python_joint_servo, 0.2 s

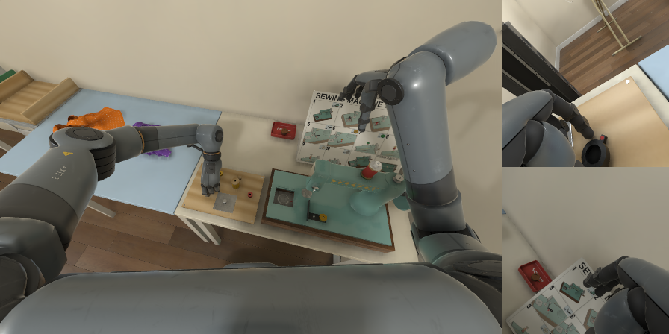R joints 17 39 2 135 35 -106 26, 506 -288 362, 3 -5 -100, 100 6 3, 96, tips 17 -13 122, 29 106 123, 6 107 125, -18 107 121. L joints 64 35 -97 57 -70 87 26, 455 148 27, -1 1 -100, 100 -6 -1, 25, tips 16 -17 124, 26 -75 125, 6 -44 75, -13 -40 66. Torso joints 734. Base. Camera 120 -2 695, 54 -1 -84, -3 -100 0
right.servo_j([0.296, 0.682, 0.032, 2.358, 0.613, -1.846, 0.446])
right.gripper.move(0.096)
right.move_thumb(0.017, -0.013, 0.122)
right.move_index(0.029, 0.106, 0.123)
right.move_middle(0.006, 0.107, 0.125)
right.move_ring(-0.018, 0.107, 0.121)
left.servo_j([1.123, 0.614, -1.691, 0.999, -1.216, 1.514, 0.453])
left.gripper.move(0.025)
left.move_thumb(0.016, -0.017, 0.124)
left.move_index(0.026, -0.075, 0.125)
left.move_middle(0.006, -0.044, 0.075)
left.move_ring(-0.013, -0.040, 0.066)
torso.move(0.734)
base.move(0.000, 0.000, 0.000)

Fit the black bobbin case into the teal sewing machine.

right.move_index(0.029, 0.106, 0.124)
left.servo_j([1.119, 0.608, -1.692, 0.987, -1.216, 1.512, 0.447])
left.gripper.move(0.018)
left.move_thumb(0.017, -0.022, 0.124)
left.move_index(0.025, -0.069, 0.125)
